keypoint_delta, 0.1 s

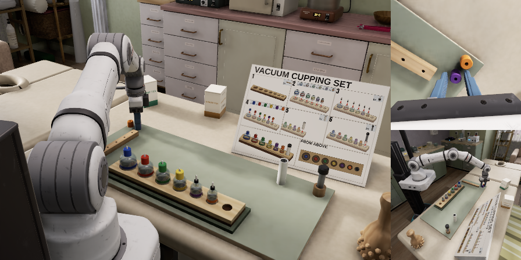R -207 663 1243, 1 100 0, -11 0 99, 33. Base. Camera 698, 0 48 88, 100 -1 0

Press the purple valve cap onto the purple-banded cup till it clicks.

R500500500496500533504500467
